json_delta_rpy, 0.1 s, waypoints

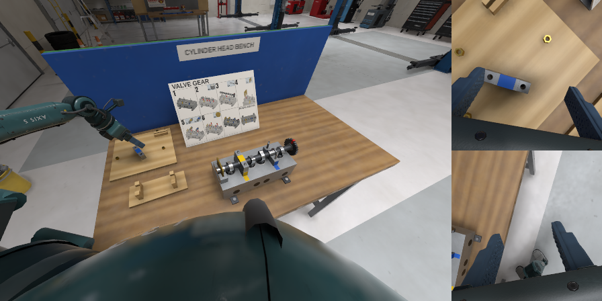R 376 -418 389, 28 -15 -95, -51 -86 -1, 58. L 484 471 123, 32 -18 -93, -47 -88 1, 96. Base. Head 10 49. Camera 106 14 566, 65 12 -75, 18 -98 0

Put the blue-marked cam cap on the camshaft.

{"right": {"position": {"x": -0.3, "y": -0.1, "z": -0.1}, "rotation": {"roll": -0.1, "pitch": 0.0, "yaw": 0.2}}, "left": {"position": {"x": 2.3, "y": 22.6, "z": -37.2}, "rotation": {"roll": 0.2, "pitch": -0.3, "yaw": -1.0}}, "base": {"forward": -0.1, "left": 0.2, "turn_left": 0.0}}
